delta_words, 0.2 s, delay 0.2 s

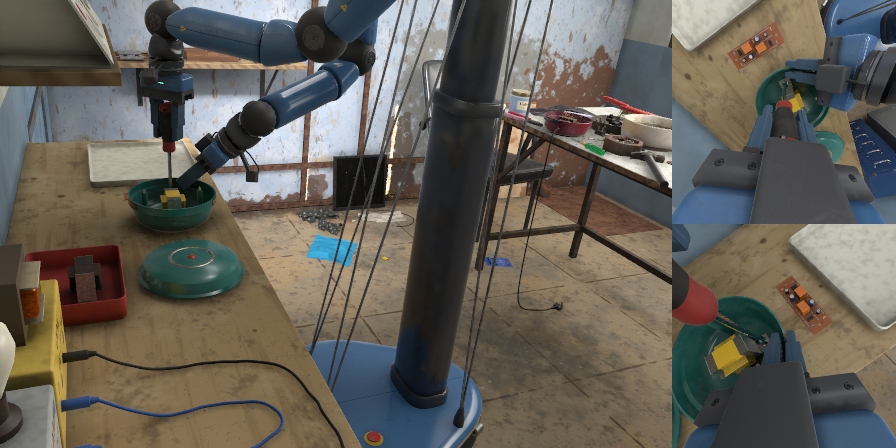R -297 492 1256, -72 70 2, 8 4 100, 10. L -321 371 1215, 0 100 0, 96 0 -28, 33. Base. Camera 1350, 3 41 91, 100 -8 0

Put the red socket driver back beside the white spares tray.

R right 0 tipaway 1 close 10 L up 8 close 32 B500500500
